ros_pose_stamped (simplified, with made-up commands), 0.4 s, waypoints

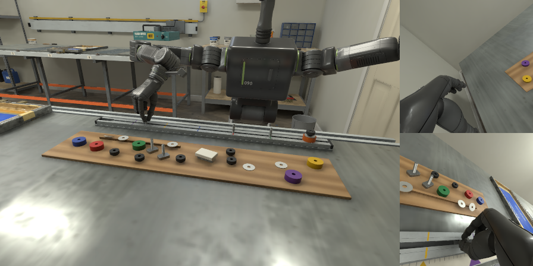R 473 -389 34, 4 -6 -100, 86 -51 6, 0, tips 15 37 124, 16 54 125, 7 44 66, -10 42 59, -22 41 53. L 504 381 334, 0 0 -100, -100 0 0, 96, tips 15 12 123, 21 -106 124, 4 -106 125, -13 -107 122, -28 -104 102. Base. Camera 1186 -51 337, -89 -17 -42, -20 98 2
right_pose: {position: {x: 0.4733, y: -0.3887, z: 0.0344}, orientation: {x: 0.869, y: 0.494, z: 0.001, w: 0.034}}
right_gripper: {position: 0.0000}
right_thumb: {thumb_x: 0.0151, thumb_y: 0.0373, thumb_z: 0.1242}
right_index: {index_x: 0.0162, index_y: 0.0544, index_z: 0.1254}
right_middle: {middle_x: 0.0065, middle_y: 0.0445, middle_z: 0.0664}
right_ring: {ring_x: -0.0102, ring_y: 0.0417, ring_z: 0.0589}
right_little: {little_x: -0.0216, little_y: 0.0405, little_z: 0.0534}
left_pose: {position: {x: 0.5036, y: 0.3813, z: 0.3339}, orientation: {x: 0.707, y: -0.707, z: 0.001, w: 0.001}}
left_gripper: {position: 0.0960}
left_thumb: {thumb_x: 0.0151, thumb_y: 0.0120, thumb_z: 0.1231}
left_index: {index_x: 0.0211, index_y: -0.1057, index_z: 0.1242}
left_middle: {middle_x: 0.0040, middle_y: -0.1062, middle_z: 0.1253}
left_ring: {ring_x: -0.0125, ring_y: -0.1069, ring_z: 0.1215}
left_little: {little_x: -0.0281, little_y: -0.1044, little_z: 0.1022}
base: {forward: 0.0000, left: 0.0000, turn_left: 0.000}

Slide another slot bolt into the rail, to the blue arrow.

right_pose: {position: {x: 0.4735, y: -0.2996, z: 0.0340}, orientation: {x: 0.868, y: 0.497, z: 0.004, w: 0.025}}
right_thumb: {thumb_x: 0.0161, thumb_y: 0.0473, thumb_z: 0.1202}
right_index: {index_x: 0.0182, index_y: 0.0435, index_z: 0.1214}
right_middle: {middle_x: 0.0065, middle_y: 0.0444, middle_z: 0.0641}
right_ring: {ring_x: -0.0102, ring_y: 0.0427, ring_z: 0.0569}
right_little: {little_x: -0.0216, little_y: 0.0415, little_z: 0.0514}
left_pose: {position: {x: 0.5039, y: 0.3819, z: 0.3329}, orientation: {x: 0.707, y: -0.707, z: 0.001, w: 0.002}}
base: {forward: -0.0001, left: 0.0001, turn_left: 0.000}
